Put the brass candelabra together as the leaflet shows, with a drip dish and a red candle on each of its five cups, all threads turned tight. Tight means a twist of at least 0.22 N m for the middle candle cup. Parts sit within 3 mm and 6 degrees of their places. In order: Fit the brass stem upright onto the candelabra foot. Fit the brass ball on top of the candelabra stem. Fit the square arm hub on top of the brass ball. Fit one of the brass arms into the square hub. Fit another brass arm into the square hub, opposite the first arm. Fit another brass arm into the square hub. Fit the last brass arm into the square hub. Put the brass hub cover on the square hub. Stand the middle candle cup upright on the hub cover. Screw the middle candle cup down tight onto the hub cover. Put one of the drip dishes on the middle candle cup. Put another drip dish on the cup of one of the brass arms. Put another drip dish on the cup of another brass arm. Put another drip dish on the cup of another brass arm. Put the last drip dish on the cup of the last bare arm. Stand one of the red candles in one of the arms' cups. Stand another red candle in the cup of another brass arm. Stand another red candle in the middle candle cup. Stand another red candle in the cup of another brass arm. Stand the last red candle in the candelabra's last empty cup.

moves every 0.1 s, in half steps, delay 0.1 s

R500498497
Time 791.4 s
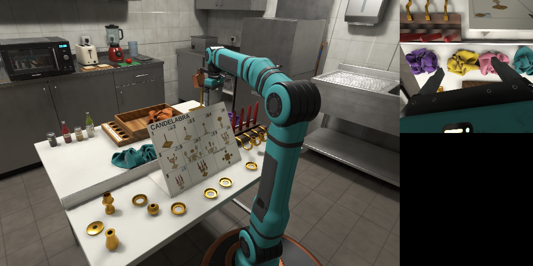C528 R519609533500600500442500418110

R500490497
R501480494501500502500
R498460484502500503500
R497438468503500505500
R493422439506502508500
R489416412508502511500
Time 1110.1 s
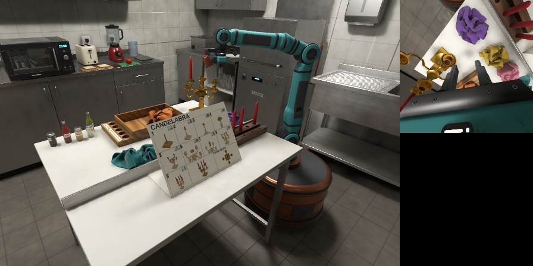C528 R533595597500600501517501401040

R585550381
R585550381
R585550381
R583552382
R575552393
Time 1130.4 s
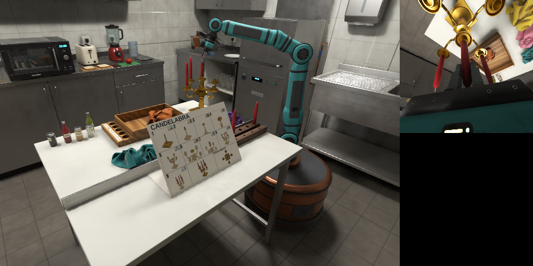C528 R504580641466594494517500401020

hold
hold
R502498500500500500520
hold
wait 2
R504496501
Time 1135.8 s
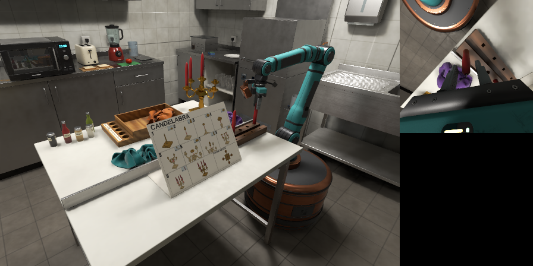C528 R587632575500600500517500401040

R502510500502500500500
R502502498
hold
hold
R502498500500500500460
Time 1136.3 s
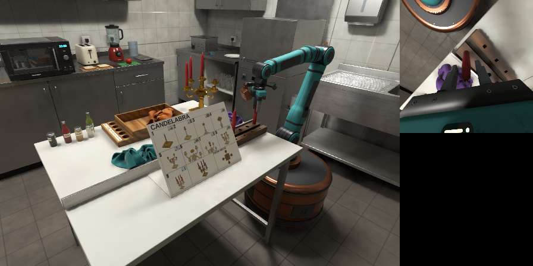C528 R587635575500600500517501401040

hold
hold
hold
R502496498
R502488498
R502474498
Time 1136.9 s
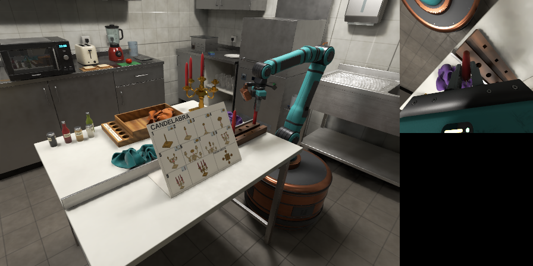C528 R587635575500600500517500401020

R500458498
R500448500
R502448500
R502456500
R502472498
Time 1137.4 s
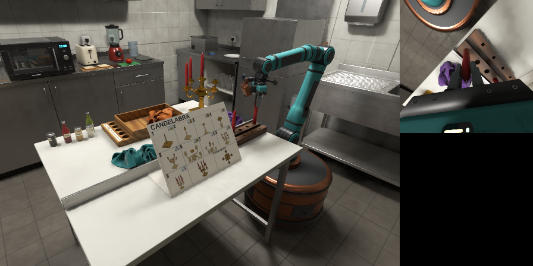C528 R587627575500600500517500401020

hold
hold
hold
R500486502
R494472509
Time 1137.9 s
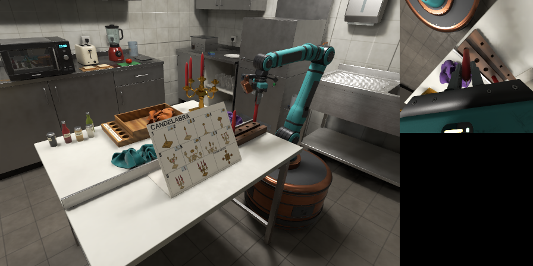C528 R587624575500600500517500401020

R483452528
R467438549
R449428577
R435424597
R427426611
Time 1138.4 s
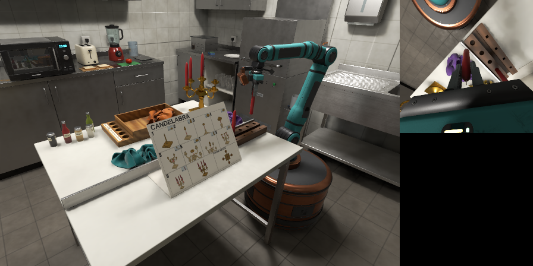C528 R580613584500600500517500401020

R423430619
R421434621
R421438623
R421440625
R419442624
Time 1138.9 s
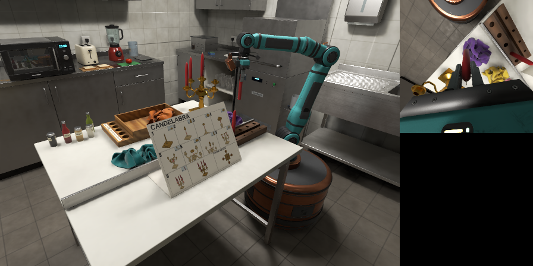C528 R564598609500600499516499401020

R419444624
R419446624
R418446626
R418446626
R419448624
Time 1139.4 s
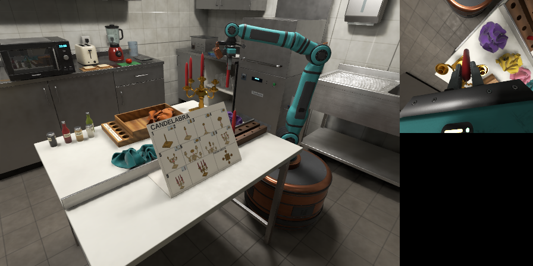C528 R546587635500600500516500401020

R423452621
R432462606
R445474586
R464490557
R483504532
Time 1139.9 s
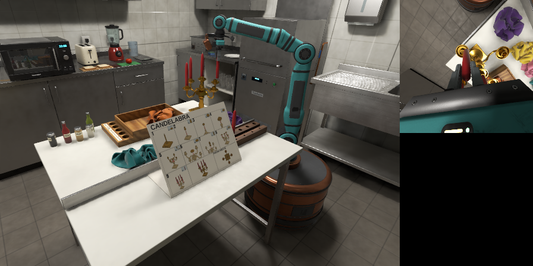C528 R531579658500600500516500401020

R494508513
hold
hold
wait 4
R504496501
hold
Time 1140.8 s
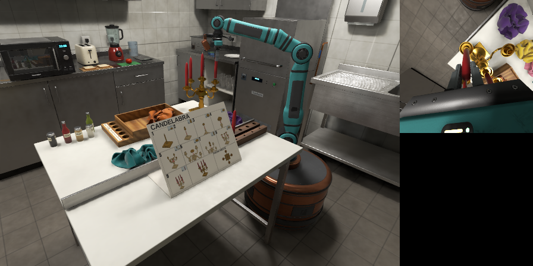C528 R529580660500600500517500401020

hold
R504500501
R504502501
R504506501
R504508501
R504510501
R502510500
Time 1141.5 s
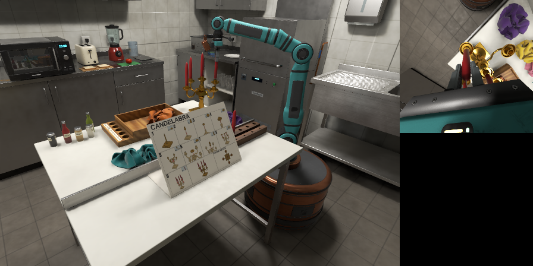C528 R529581660500600500517500401020

R502510500
R502510498
R502512498
R502512498
R504512501
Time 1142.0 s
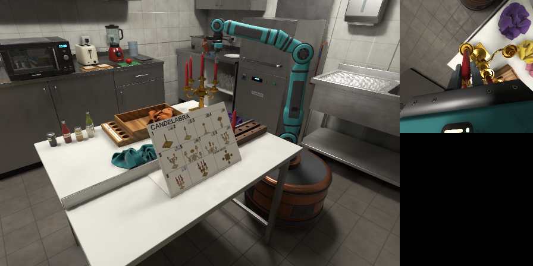C528 R529584660500600500517500401020

R504510501
R504510501
R502510500
R502512500
R502512500
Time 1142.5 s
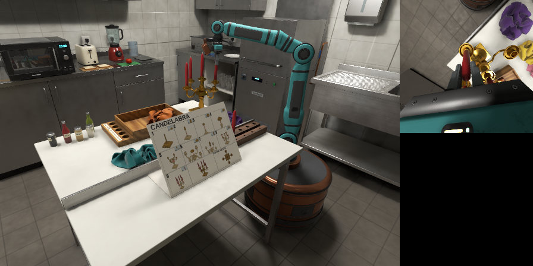C528 R529587660500600500517500401020

R502510500
hold
hold
hold
R502500498500500500520
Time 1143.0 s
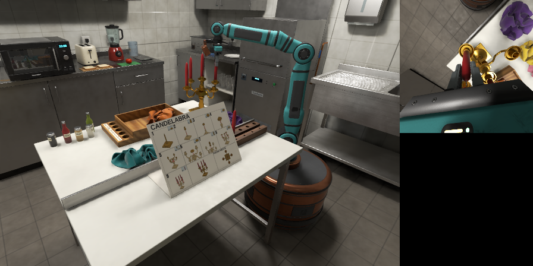C528 R529589661500600500517500401020

hold
hold
R504496501
R504490501
R504480501
R502456500
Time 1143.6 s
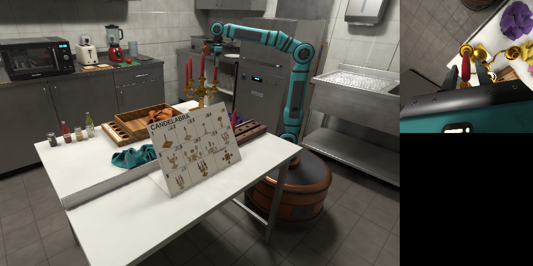C528 R529589660500600500517500401040

R502428500
R503410492
R508408477
R512428451
R517458422
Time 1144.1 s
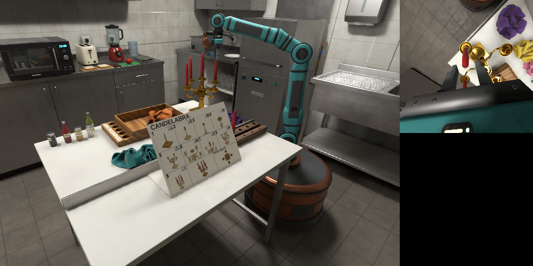C528 R530575659500600500517500401040

R522494394
R525524374
R527546365
R527554361
R528558359
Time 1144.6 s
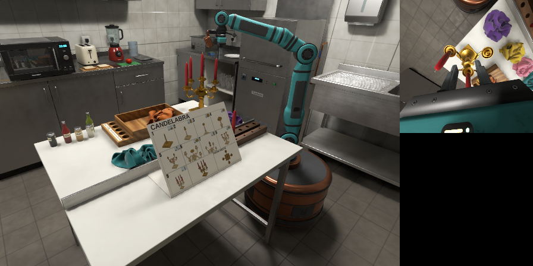C528 R533574638500600501517501401040

R528558359
R530558359
R530558359
R530556359
R528556359
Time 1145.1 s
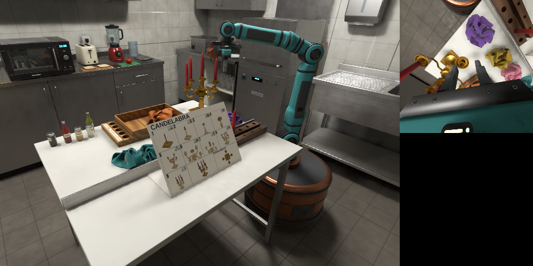C528 R539587608500600501517501401040

R528558359
R528558359
R528558359
R528558359
R528558359
